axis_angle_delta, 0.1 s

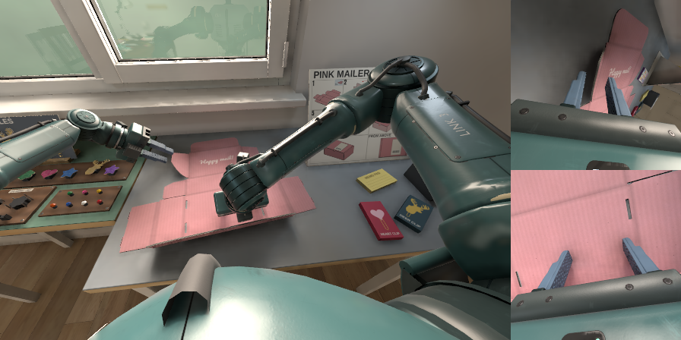R 382 -51 18, 43 -1 -90, -1 -100 0, 80. L 620 147 48, 10 -70 -70, -2 -71 70, 32. Base. Head -15 45. Camera 106 -21 430, 69 -18 -70, -26 -97 0

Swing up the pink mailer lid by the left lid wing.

right position: -0.1 -0.2 -1.4; rotation: -0.14 0.99 0.00 1.4; gripper: 8.0
left position: 0.2 -1.8 -1.3; rotation: 0.03 0.61 0.79 0.2; gripper: 1.6
base: 0.0 0.0 0.0
